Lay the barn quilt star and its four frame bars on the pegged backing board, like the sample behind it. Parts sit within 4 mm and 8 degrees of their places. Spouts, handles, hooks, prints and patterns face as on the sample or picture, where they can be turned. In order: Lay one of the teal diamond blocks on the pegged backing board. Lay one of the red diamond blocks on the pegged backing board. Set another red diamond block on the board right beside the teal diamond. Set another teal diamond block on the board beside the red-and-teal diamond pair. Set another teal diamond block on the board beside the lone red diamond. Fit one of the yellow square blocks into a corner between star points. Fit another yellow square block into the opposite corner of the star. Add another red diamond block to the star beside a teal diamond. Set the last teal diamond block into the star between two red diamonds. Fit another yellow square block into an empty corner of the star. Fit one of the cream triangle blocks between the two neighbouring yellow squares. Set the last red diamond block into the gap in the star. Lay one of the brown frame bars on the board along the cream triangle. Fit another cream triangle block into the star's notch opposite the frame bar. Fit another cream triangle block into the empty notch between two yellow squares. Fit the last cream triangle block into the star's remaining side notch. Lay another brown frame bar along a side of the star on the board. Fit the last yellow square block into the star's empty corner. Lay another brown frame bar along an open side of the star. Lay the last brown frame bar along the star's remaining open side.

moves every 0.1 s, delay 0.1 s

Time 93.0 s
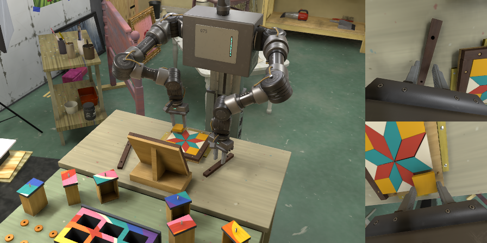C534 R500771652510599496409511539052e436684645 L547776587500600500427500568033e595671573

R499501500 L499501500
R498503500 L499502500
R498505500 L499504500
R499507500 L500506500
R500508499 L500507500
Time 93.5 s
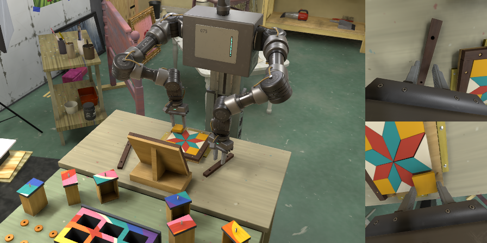C534 R500772652510599496409511539052e435685646 L547777587500600500427500568033e595672574

R501509499 L500507500
R501507498 L500506500
R501506498 L500505500
R501504498 L500503500
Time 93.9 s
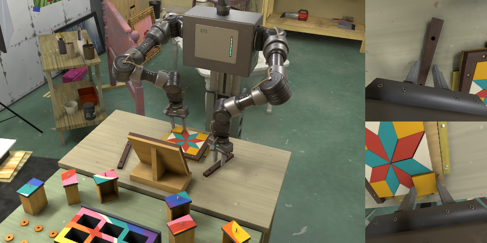C534 R500775651510599496409511539052e435688647 L547779587500600500427500568033e595674574

R501502499500500500510 L500502500499500500482
R501501500500500500508
L501501501
hold
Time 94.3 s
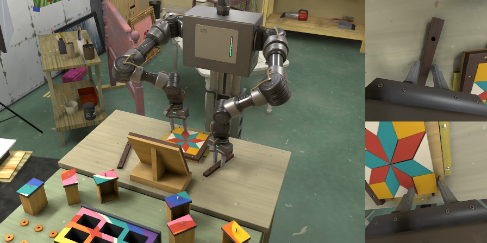C534 R500776651510599496409511539061e436689647 L546780587500600500427500568025e594675574

hold
L500500500
L500498500
R502500499 L500491500500500500504
R503499499 L499481502500501500500
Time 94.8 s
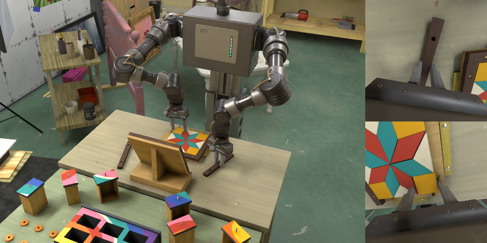C534 R500776650510599496409511539060e436689647 L547779587500600500427500568022e595674574

R503498499 L495474509500505500500
R501495500 L490473519500510500500
R499489499 L481480538501520499500
R496484497500499500473 L472488554501529499500e453492509
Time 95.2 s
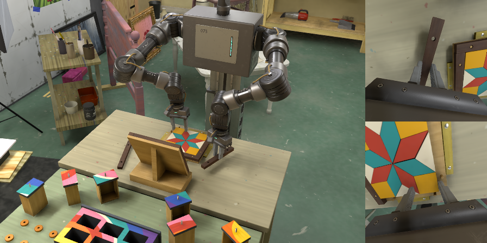C534 R501774650510599496409511539060e436687646 L543770594500600500436500577022e591668574

R484482489500498501500 L466495566500536500500e439498516
R470484479500496502500 L463498570500538500500
R453490466500495502500e464474522 L463499572500539500500
R443496458500493502500e462477527 L463500572501539500500
